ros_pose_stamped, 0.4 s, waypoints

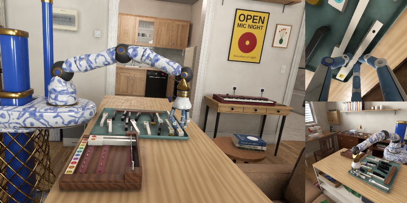R 661 -198 891, 0 -1 -100, 100 -4 0, 13, tips 0 -17 147, 9 8 146, -11 8 145. Base. Camera 383 -1099 1209, 14 97 -22, 99 -13 8
pose: {position: {x: 0.6608, y: -0.1979, z: 0.8910}, orientation: {x: 0.721, y: 0.693, z: -0.001, w: 0.003}}
gripper: {position: 0.0126}
thumb: {thumb_x: 0.0000, thumb_y: -0.0171, thumb_z: 0.1469}
index: {index_x: 0.0095, index_y: 0.0077, index_z: 0.1458}
middle: {middle_x: -0.0110, middle_y: 0.0080, middle_z: 0.1453}
base: {forward: 0.0000, left: 0.0000, turn_left: 0.000}

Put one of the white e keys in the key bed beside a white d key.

pose: {position: {x: 0.6606, y: -0.1984, z: 0.9248}, orientation: {x: 0.721, y: 0.693, z: -0.001, w: 0.004}}
gripper: {position: 0.0000}
thumb: {thumb_x: 0.0000, thumb_y: -0.0110, thumb_z: 0.1439}
index: {index_x: 0.0045, index_y: 0.0029, index_z: 0.1428}
middle: {middle_x: -0.0070, middle_y: 0.0040, middle_z: 0.1433}
base: {forward: -0.0001, left: 0.0003, turn_left: 0.000}
